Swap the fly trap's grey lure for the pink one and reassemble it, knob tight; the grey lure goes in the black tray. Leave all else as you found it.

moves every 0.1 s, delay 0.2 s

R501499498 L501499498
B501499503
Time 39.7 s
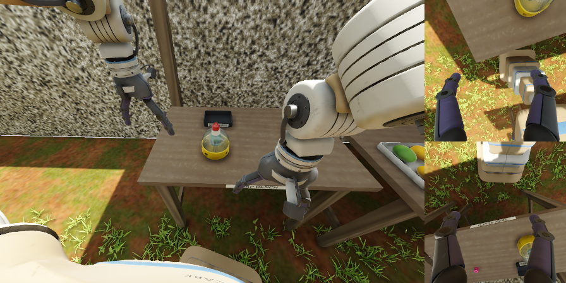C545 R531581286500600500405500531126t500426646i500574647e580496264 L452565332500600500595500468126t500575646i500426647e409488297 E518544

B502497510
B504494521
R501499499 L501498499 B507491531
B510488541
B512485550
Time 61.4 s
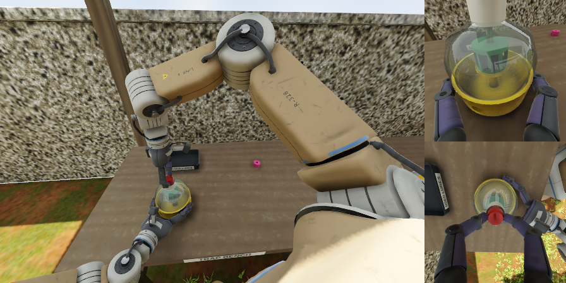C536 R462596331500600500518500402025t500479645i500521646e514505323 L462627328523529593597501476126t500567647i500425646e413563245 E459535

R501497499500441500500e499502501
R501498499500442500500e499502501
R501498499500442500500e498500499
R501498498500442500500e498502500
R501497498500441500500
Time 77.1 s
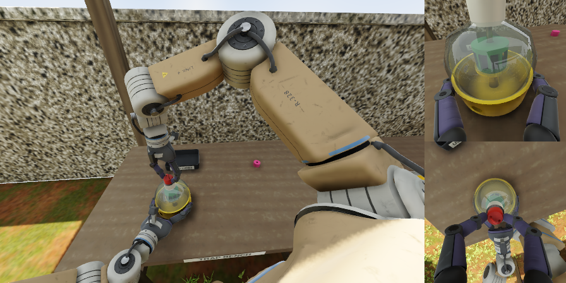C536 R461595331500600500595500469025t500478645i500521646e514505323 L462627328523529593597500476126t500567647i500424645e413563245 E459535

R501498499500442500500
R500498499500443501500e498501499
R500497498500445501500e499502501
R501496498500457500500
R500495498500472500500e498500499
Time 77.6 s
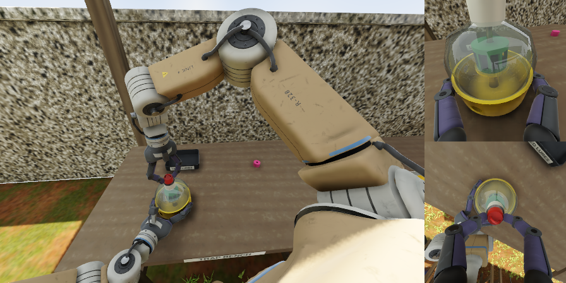C535 R461595331500600500573500568025t500478645i500521646e514504323 L462627328523529593597500476126t500567647i500424645e413562245 E459535

R500496499500486500500
hold
hold
hold
R501493498
R501487499501501500500
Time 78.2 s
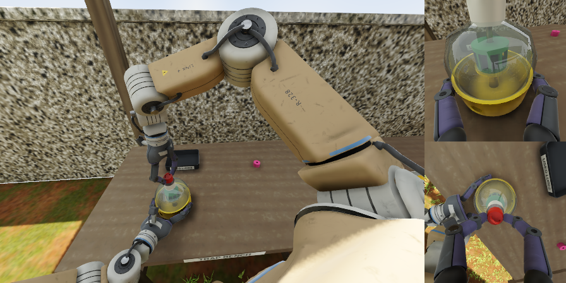C536 R461594331500600500544500590025t500478645i500521646e514504323 L462627328523529593597500476126t500567647i500424645e413563245 E459535

R504484506501506500500
R508487515500514500500
R512502526500523500500
R516518533500529500500e506524522
R517530535500530500500
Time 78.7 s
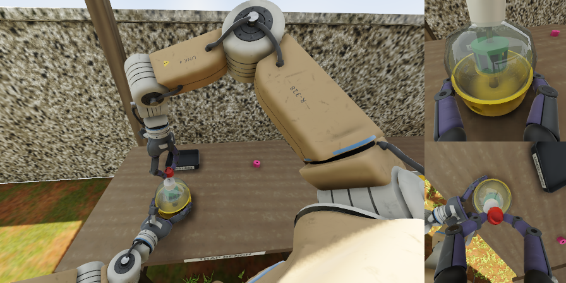C535 R463589335500600500553500585025t500478645i500521646e517502323 L462627328523529593597500476126t500567647i500424645e413563246 E459535

R517537535500530500500
R516541532501528500500
R514542527501525500500e502539518
R512545523501521500500
R510547520501518500500
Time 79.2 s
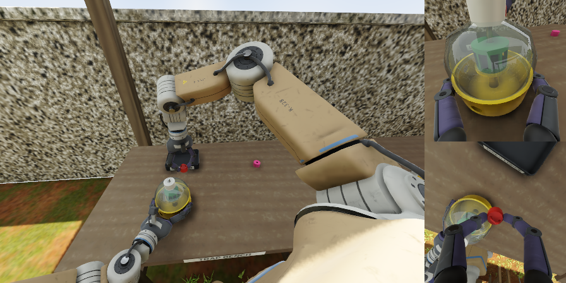C536 R471605353500600499589500546025t500478645i500521646e520516334 L462627328523529593597500476126t500567647i500424645e413563245 E459535

R506540512501512500500
R503533505501506500500e494531502
R501522501
R501512499
R500504498
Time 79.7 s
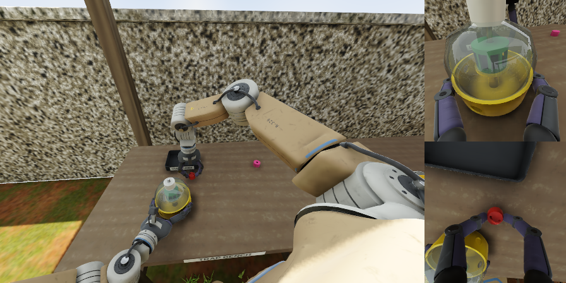C536 R476628362501600500598499519025t500478645i500521646e520535339 L462627328523529593597500476126t500567647i500424645e413562245 E459535

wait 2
Rt500512496i500483494
R500498498t500504499i500494499
R500497498t500499500i500501500
R500496498500501500500t500497500i500503500
R500493498t500495500i500505500
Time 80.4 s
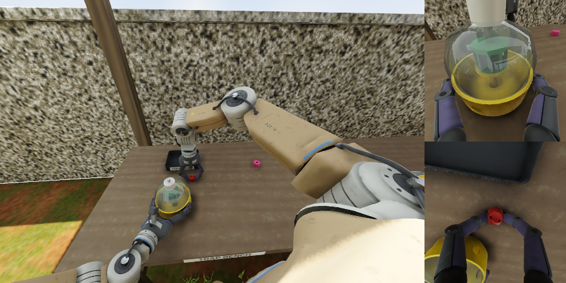C536 R476632363500600500598500519026t500479645i500521646e519537339 L462627328523529593597500476126t500567647i500424645e413563245 E459535

R500488498t500488500i500511500
R500477495t500491500 Lt500483503i500524507
R498465491501500501500i500507500
R494458483503500501500
R491455476504500500500
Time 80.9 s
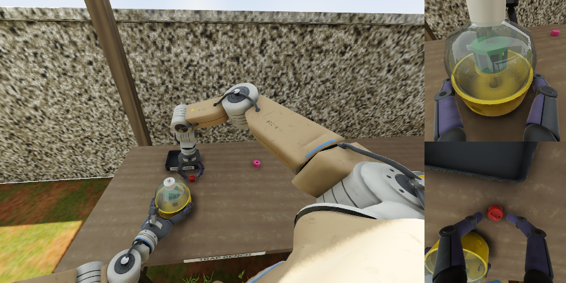C536 R475626362500600500598500519046t500467646i500531646e520534339 L462627328523529593597500476126t500567647i500424645e413563245 E459535

R488456470505500500500
R486457466506500501500e494469486
R486462464506500501500e491464480
R485465462506500501500e487467477
R484474461506500501500e484476477
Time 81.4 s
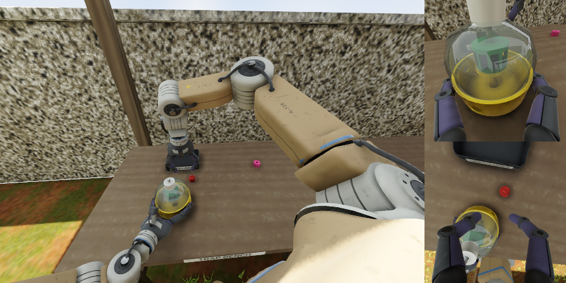C536 R470604350498600509598500519050t500466645i500533646e522518336 L462627328523529593597500476126t500567647i500424646e413563245 E459535

R485487463506500501500e482482477
R489505472504500501500e482495485
R494518484502500500500
R498520493
R500514497
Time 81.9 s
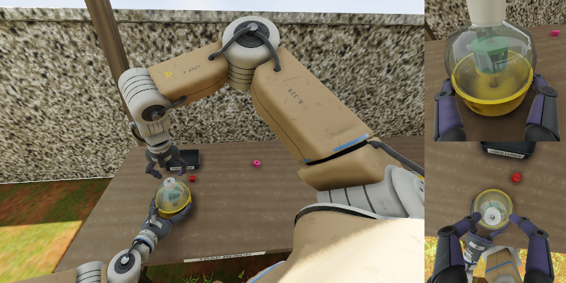C535 R462595333496598520598500519050t500466645i500533646e515506325 L462627329523529593597500476126t500567647i500424646e413563246 E459535

R501506499
hold
hold
Rt500504500i500495500
hold
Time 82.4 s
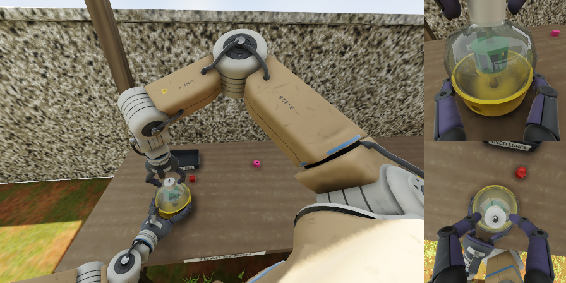C535 R461602331496598520598500519050t500466645i500533646e512510326 L462627328523529593597500476126t500567647i500424646e413563245 E459535

hold
Rt500504500i500495500 Li500525507
Rt500504500i500495500
Rt500504500
Rt500504500i500496500
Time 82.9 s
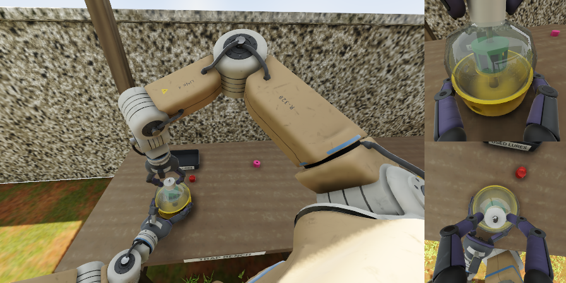C535 R461602331496598520598500519039t500471645i500528646e512510326 L462627328523529593597500476126t500567647i500425646e413563245 E459535

Rt500504500i500495500
Rt500501500i500496499
Rt500505499i500490497
R500499498t500510497i500484495
hold
R500498499t500512497i500484495
R501493499t500511497
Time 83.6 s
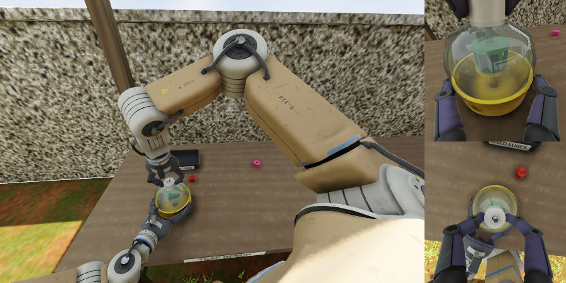C535 R461602331496598520598500519032t500475646i500523646e512510326 L462627328523529593597500476126t500567647i500425646e413563245 E459535

R501486499
R500475498
R500464499
R503455499
R506450500e514469482
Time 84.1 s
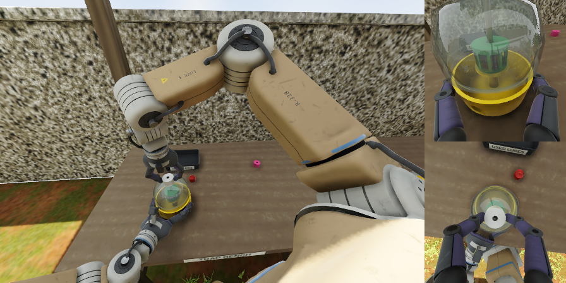C536 R461594331496598520598500519031t500475646i500523646e514507324 L462627328523529593597500476126t500567647i500425646e413563245 E459535

R516452504e522469484
R527459508
R537475512500500500500
R544492514
R546509515
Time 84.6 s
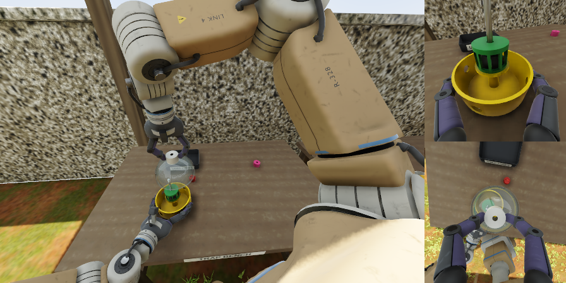C535 R470571334496598520598501519031t500475646i500523646e525492319 L462627328523529593597500476126t500567647i500425646e413563246 E459535

R544521514
R539529512
R533535510
R527540508
R523545506
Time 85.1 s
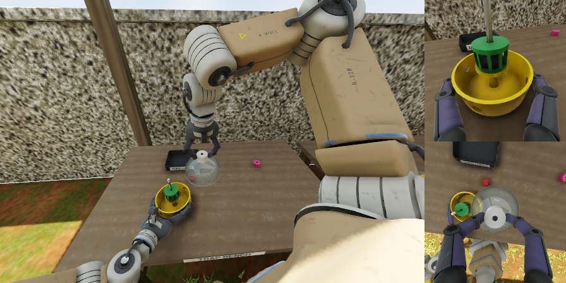C536 R492581342495598520598501519031t500475646i500523646e546496329 L462627328523529593597500476126t500567647i500425646e412562245 E459535

R517546504
R511545502
R507539501
R503531500
R501519499
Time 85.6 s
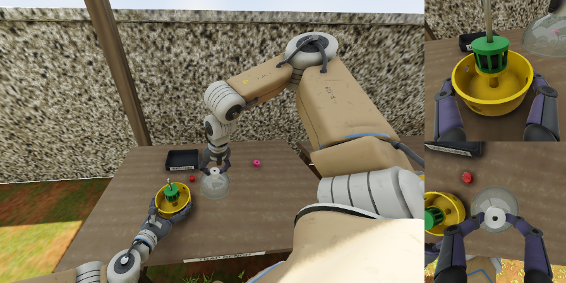C536 R502605345496598520598500519031t500475646i500523646e551510338 L462627328523529593597500476126t500567647i500425646e412562245 E459535

R500511498
hold
hold
hold
Rt500508498i500488497
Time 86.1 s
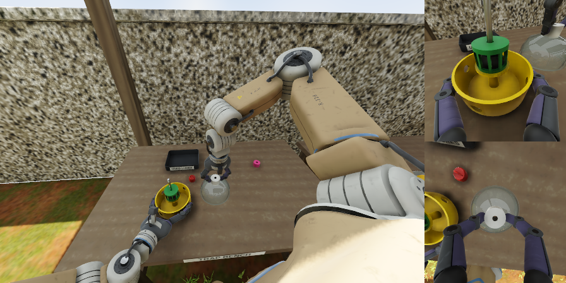C536 R502614345496598520598500519031t500475646i500523646e549516341 L462627328523529593597500476126t500567647i500425646e413562245 E459535

Rt500503499i500496499
R500497499t500499500i500501500
R500496499t500497500i500503500
R500493498t500495500i500505500
R499488498t500485500i500516500
R495477497t500488500i500513500
R490466495
R482460491
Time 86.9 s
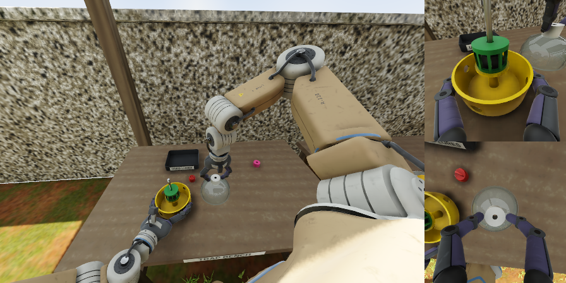C536 R502611345496598520598500519045t500468646i500530647e550515341 L462627328523529593597500476126t500567647i500425646e413562245 E459535

R472458488
R465461486
R461467485
R456475483
R454485482
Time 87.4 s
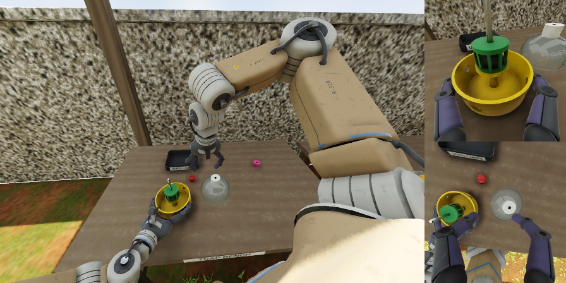C536 R491592341496598520598500519062t500460646i500539646e543504334 L462627328523529593597500476126t500567647i500425646e413563245 E459535

R455502483
R458518484
R468534488e461520493
R479543491
R490543495
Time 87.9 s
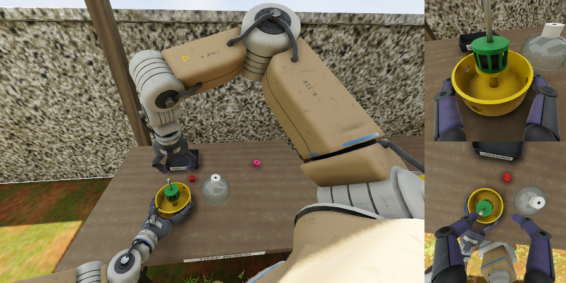C535 R467589333497598520598500519062t500460646i500539646e520503326 L462627329523529593597500476126t500567647i500425646e413563246 E459535

R497538498
R500527499
R500516499
R501506499
hold
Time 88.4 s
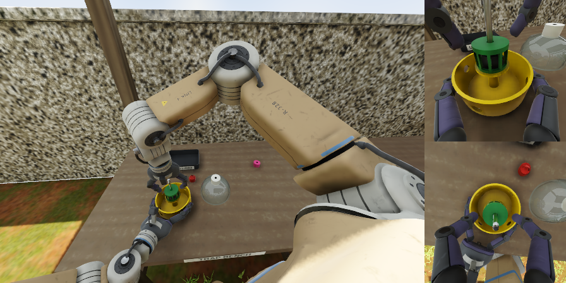C536 R461609331496598520598500519062t500460646i500539646e510515327 L462627328523529593597500476126t500567647i500425646e413563245 E459535

hold
hold
Rt500505500i500495500
hold
Rt500505500i500495500
Rt500505500i500495500
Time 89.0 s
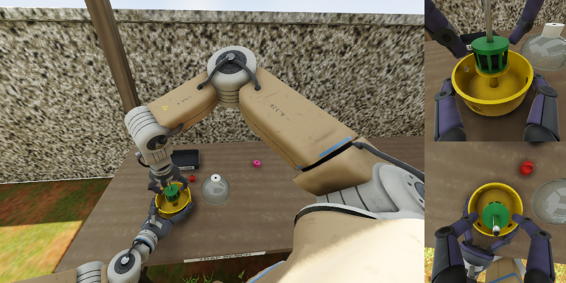C535 R461611331496598520598500519061t500461646i500539646e510516327 L462627328523529593597500476126t500567647i500425646e413563245 E459535

Rt500505500i500495500
Rt500505500i500495500
Rt500505500i500495500
Rt500503499i500495499
Rt500506499i500489498
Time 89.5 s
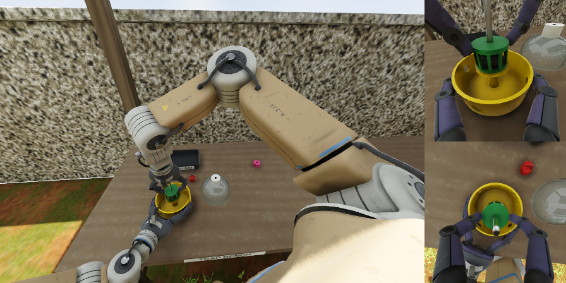C535 R461611331496598520598500519047t500469646i500532647e510516327 L462627328523529593597500476126t500567647i500425646e413563245 E459535

Rt500509497i500484496
R500498499
R500493499t500511497i500484496
R501485499t500511498
R501473498
R500461499
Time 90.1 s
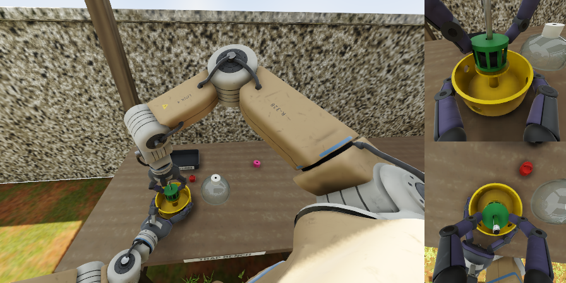C536 R461610331496598520598500519044t500470645i500530646e510515327 L462627328523529593597500476126t500567647i500425646e413563245 E459535

R500452499
R499449500
R497454506
R493468513
R488491522
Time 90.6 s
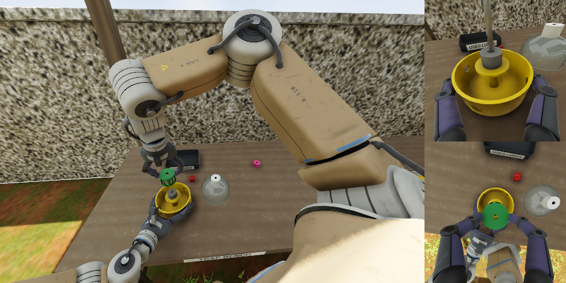C535 R461590331495598520598501519044t500470646i500530646e515504323 L462627328523529593597500476126t500567647i500425646e413563245 E459535

R484513528
R484530529501500500500
R485540528
R487545525
R488548522
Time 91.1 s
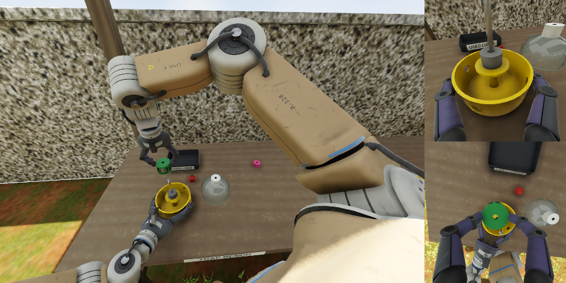C535 R455589343496598520598500519044t500470646i500530646e510507322 L462627328523529593597500476126t500567647i500425646e413563245 E459535

R490549519e483545505
R492548514e484548503
R495545509e488542502
R498536504e491534500
R500524501
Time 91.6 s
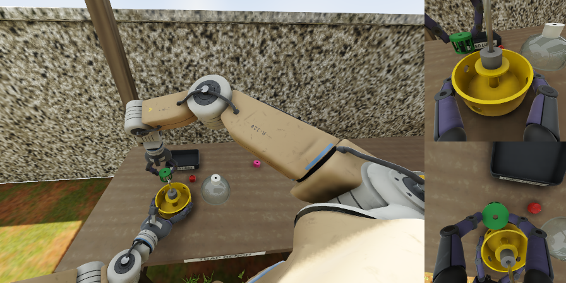C536 R448617356496598520598500519044t500470646i500530646e500528324 L462627328523529593597500476126t500567647i500425646e413563245 E459535

R501513499
R501505498
hold
hold
hold
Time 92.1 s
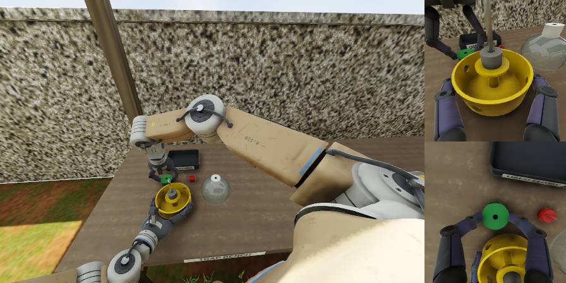C536 R448626357496598521598500519044t500470646i500530646e498538324 L462627328523529593597500476126t500567647i500425646e413563245 E459535

Rt500505499i500492499
Rt500501500i500499500
R502497499t500498500i500502500
R502495498t500496500i500504500
R501493498t500492500i500507500
R502490497
R506483490t500496500i500504500
R512477480
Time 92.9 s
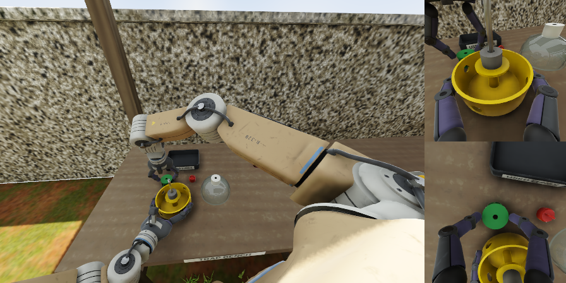C536 R448625357496598521598500519050t500466646i500534647e499537324 L462627328523529593597500476126t500567647i500425646e413563245 E459535

R517476469
R521477461
R522482459e514478504
R522487460e511480501
R519497467
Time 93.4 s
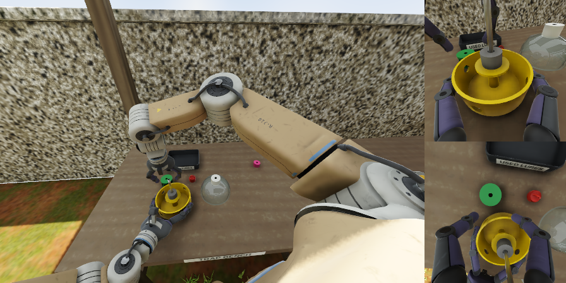C536 R454615345495598521598501519060t500461646i500538647e507527329 L462627328523529593597500476126t500567647i500425646e413563245 E459535

R512505477
R507509488
R502509495
R501506498
hold
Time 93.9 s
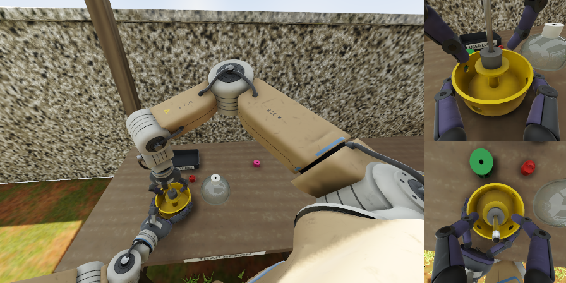C535 R461614331495598521598501519060t500461646i500538647e510522330 L462627328523529593597500476126t500567647i500425646e413563246 E459535

hold
hold
Rt500505500i500495500
hold
Rt500505500i500495500
Rt500505500i500495500
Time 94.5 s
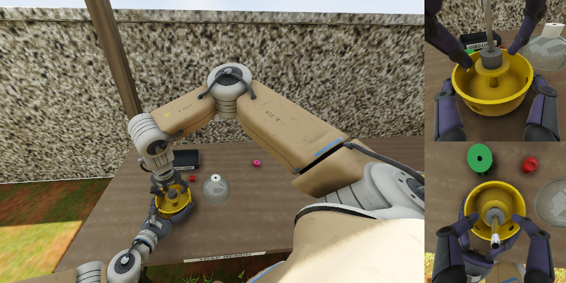C535 R462616331496598521598500519056t500463646i500536647e510523330 L462627328523529593597500476126t500567647i500425646e413563245 E459535

Rt500505500i500495500
Rt500505500i500495500
Rt500505500i500495500
Rt500505500i500495500
Rt500505500i500495500
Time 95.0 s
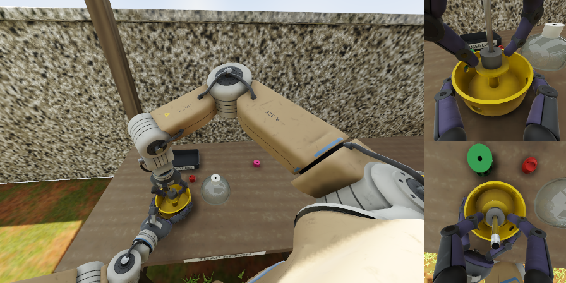C535 R462616331496598521598500519042t500471646i500530647e510523330 L462627328523529593597500476126t500567647i500425646e413563245 E459535

Rt500505500i500495500
Rt500505500i500495500
Rt500505500i500494500
Rt500503499i500495499
Rt500507497i500489496
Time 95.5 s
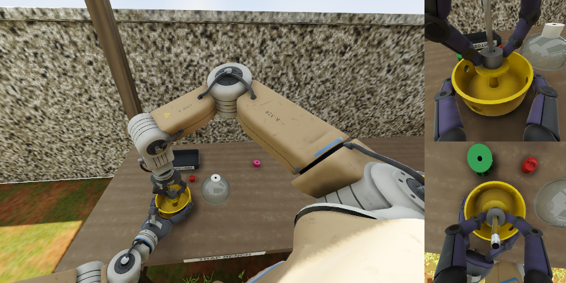C535 R462616331496598521598500519030t500477646i500524647e510523330 L462627328523529593597500476126t500567647i500425646e413563245 E459535

Rt500511496i500483494
Rt500511496i500483494
R500495499t500512496i500483494
R501490499
R501480499e503485496
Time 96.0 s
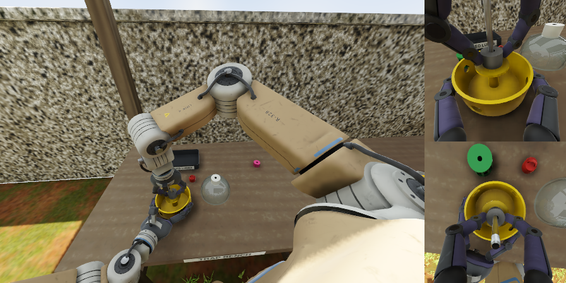C535 R462616331496598521598500519027t500478646i500522647e510523330 L462627328523529593597500476126t500567647i500425646e413563245 E459535

R501467498e504473491
R500456498e507467488
R500450498e508464484
R500451499e509468484
R500460500e506477487
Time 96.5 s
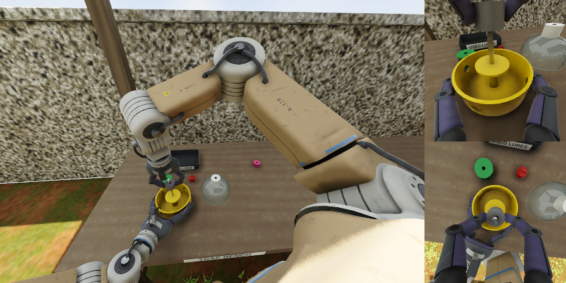C535 R462600331496598521598500519027t500478646i500522646e512512327 L462627328523529593597500476126t500567647i500425646e413563245 E459535

R501472507
R502487520
R503501534
R503510543
R504516548
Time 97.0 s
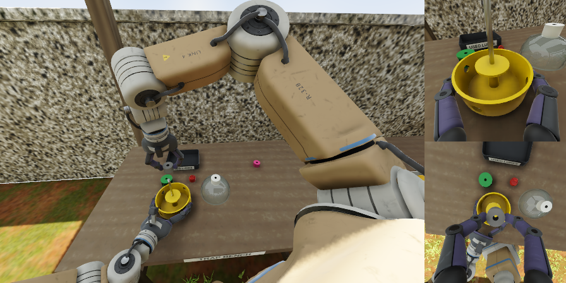C535 R462586337496598520598500519027t500478646i500522646e517502323 L462627329523529593597500476126t500567647i500425646e413563246 E459535

R504519549
R504522548
R503523547e490531511
R502524546e487537510
R503527545e482544507
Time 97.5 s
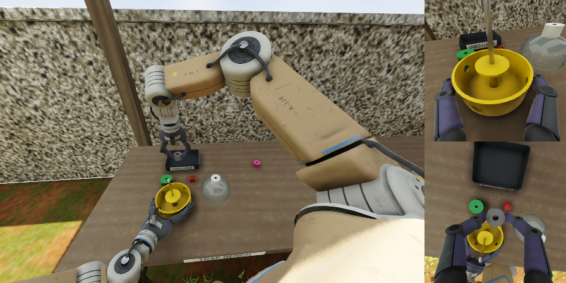C536 R464596363496598520598500519027t500478646i500522646e516511329 L462627328523529593597500476126t500567647i500425646e413563245 E459535

R503529539
R503532532501500500500
R502526522
R500517509
R500510501
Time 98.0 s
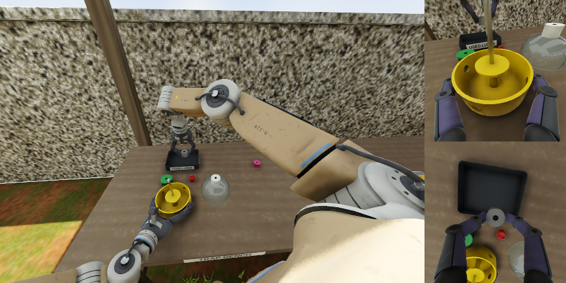C536 R465612385496598519598500519027t500478646i500522646e507531331 L462627328523529593597500476126t500567647i500425646e413562245 E459535

hold
hold
hold
hold
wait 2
R503498496
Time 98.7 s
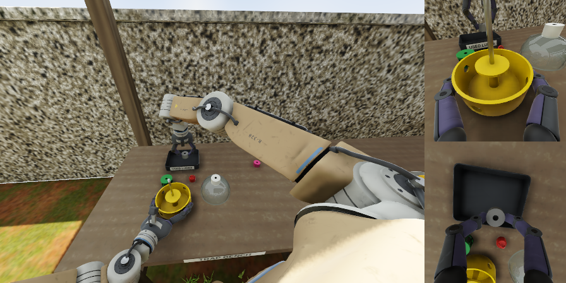C536 R465616387496598520598500519027t500478646i500522646e505537330 L462627328523529593597500476126t500567647i500425646e413563245 E459535

hold
hold
hold
R501502497
R501508498
R501516499
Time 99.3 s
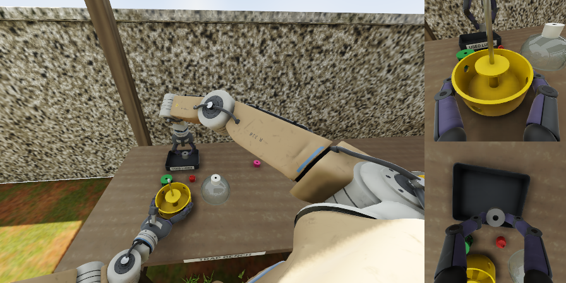C536 R465616386496598520598500519027t500478646i500522646e505537330 L462627328523529593597500476126t500567647i500425646e413563245 E459535

R501523499
R501524499
R501520498
R501513497e497519494
R502507497e497515495
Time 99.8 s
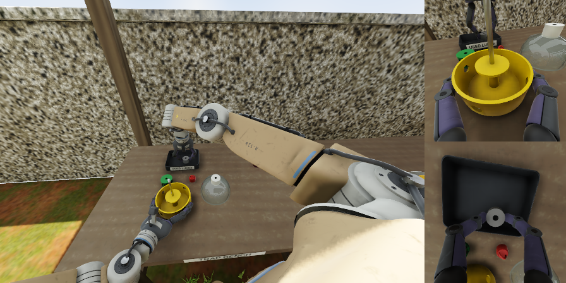C536 R465626387496598520598500519027t500478646i500522646e503545329 L462627328523529593597500476126t500567647i500425646e413563245 E459535

R502502497
hold
hold
Rt500509497i500487496
R502497497t500503499i500496499
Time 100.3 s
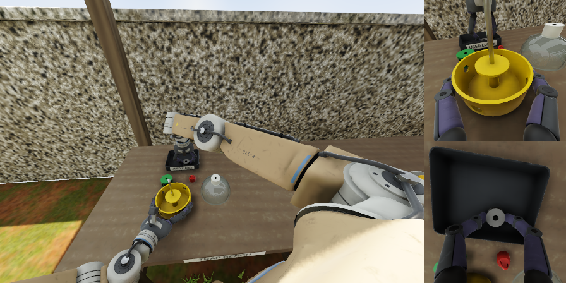C536 R465630387496598520598500519027t500478646i500522646e502550328 L462627328523529593597500476126t500567647i500425646e413563245 E459535

R502496497t500499500i500501500
R502495497t500497500i500503500
R502492497t500495500i500505500
R503488497t500491500i500508500
R507483497t500493500i500506500
R514480496
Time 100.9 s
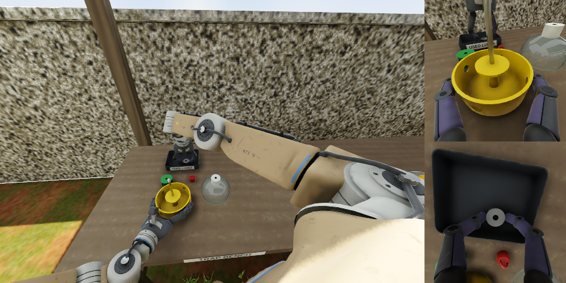C536 R465629388496598520598500519033t500475646i500525647e502549328 L462627328523529593597500476126t500567647i500425646e413563245 E459535

R528482496t500499500i500501500
R541484496
R549486497
R554489496
R554492496
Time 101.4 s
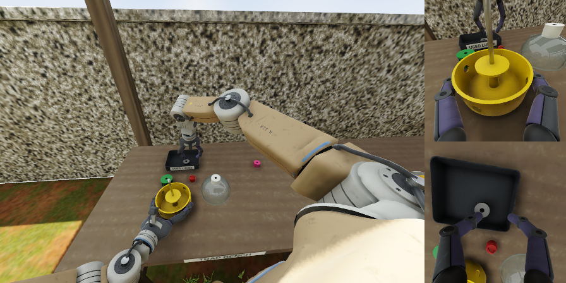C536 R475621387496598521598500519046t500468646i500531647e518537339 L462627328523529593597500476126t500567647i500425646e413563245 E459535

R555493496
R555494497
R556495497
R555495498
R554496498
